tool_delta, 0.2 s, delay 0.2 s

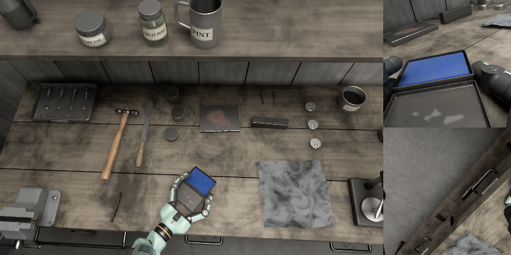R 12 725 -139, 0 100 0, -53 0 85, 152, tips 0 -92 177, 15 90 178, -15 90 178. L -25 1004 226, 62 18 76, 75 12 -65, 90, tips 0 41 177, 15 -66 178, -15 -77 177. Camera 1022, -5 90 43, 100 5 0

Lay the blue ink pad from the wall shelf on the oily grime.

R500500500 L500500500500500500527t500527499i500495502m500504505
